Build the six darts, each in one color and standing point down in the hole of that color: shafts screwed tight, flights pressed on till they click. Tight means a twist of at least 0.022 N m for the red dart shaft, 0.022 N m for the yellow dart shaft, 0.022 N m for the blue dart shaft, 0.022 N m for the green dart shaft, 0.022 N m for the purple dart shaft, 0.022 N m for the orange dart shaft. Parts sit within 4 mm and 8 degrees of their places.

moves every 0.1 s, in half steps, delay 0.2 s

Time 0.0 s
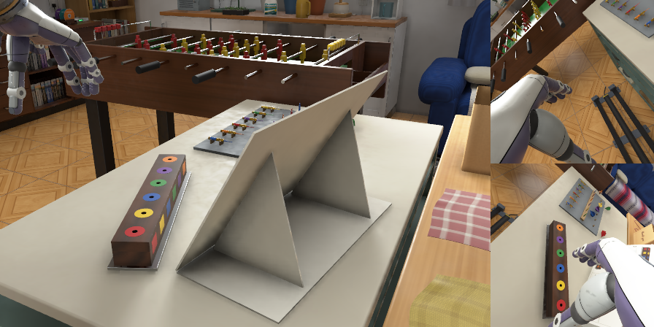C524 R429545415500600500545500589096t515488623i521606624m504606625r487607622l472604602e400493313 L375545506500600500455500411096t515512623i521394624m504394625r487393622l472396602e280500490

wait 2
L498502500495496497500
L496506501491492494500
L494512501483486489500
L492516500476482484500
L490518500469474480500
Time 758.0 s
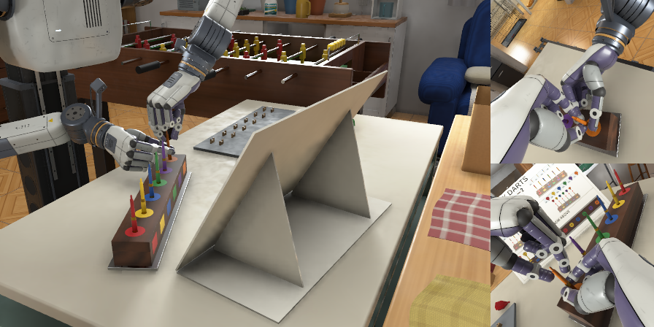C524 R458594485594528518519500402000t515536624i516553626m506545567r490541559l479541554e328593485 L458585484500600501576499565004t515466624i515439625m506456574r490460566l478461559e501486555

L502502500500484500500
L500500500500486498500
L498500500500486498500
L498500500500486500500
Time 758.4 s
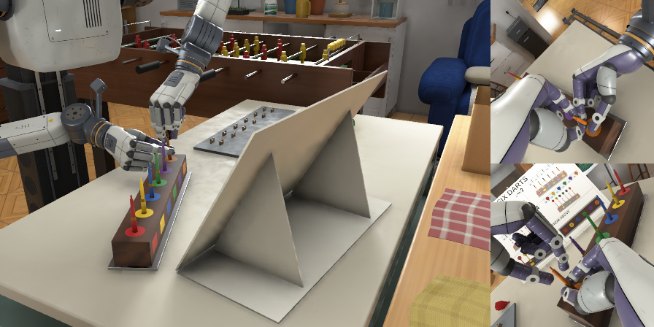C524 R458594485594528518519500402000t515536624i516553626m506545567r490541559l479541554e328593485 L459585484500600500556500583004t515466624i515439625m506456574r490460566l478461559e497477553

Rr500500501 L500500500500486500500
L500498500498486500500
L500498498498486500500e496496499
L500500500500486500500e503502504
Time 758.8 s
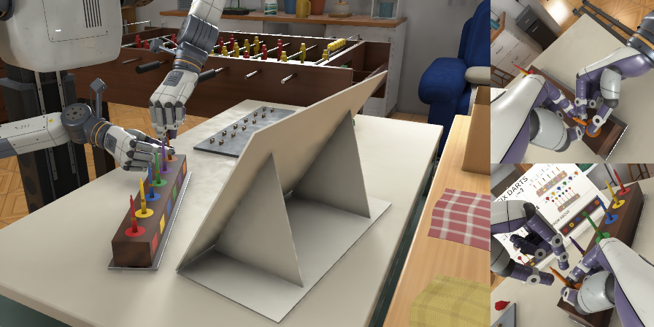C524 R458594485594528518519500402000t515536624i516553626m506545567r490541559l479541554e328593485 L458585484500600500547500588004t515466624i515439625m506456574r490460566l478461559e494473551

L500502502502486500500
L500502502502486500500
L500500502500484500500e503502504
L500500500500484500500
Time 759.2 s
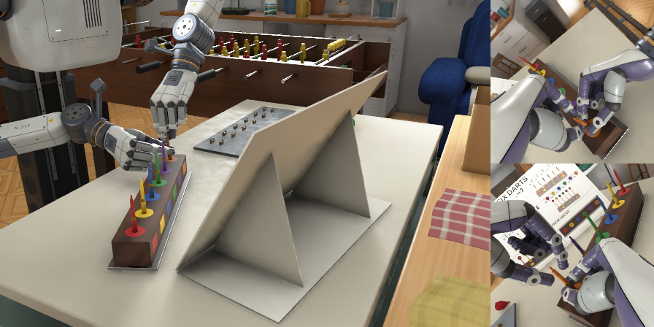C524 R458594485594528518519500402000t515536624i516553626m506545567r491541560l479541554e328593485 L458585485500600500538500592004t515466624i515439625m506456574r490460566l478461559e493473551

L500500502500486500500
L500500498500464500500
L500500498498426500500e505516493
L498500500500396500500e511538483
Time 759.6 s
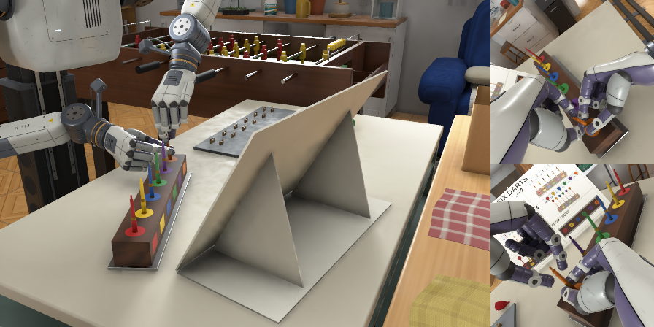C524 R458594485594528518519500402000t515536624i516553626m506545567r491541560l479541554e328593485 L459585485500600500527500596004t515466624i515439625m506456574r490460566l478461559e493473551

L500500502500384500500e519564474
L500500502500382498500e522594461
L500502502500384498500e517614452
L498502502502384500500
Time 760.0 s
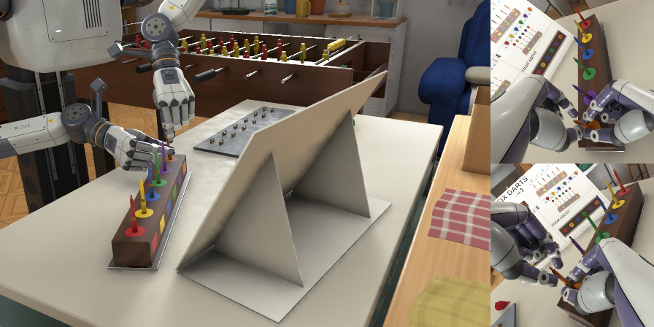C524 R458594485594528518519500402000t515536624i516553626m506545567r491541560l479541554e328593485 L459585485500600499456500590004t515466624i515439625m506456574r490460566l478461559e496480548

L498502500502382500500
L498500498500384498500e463552432
L498500498500382498500
L498500498500410500500e473536461
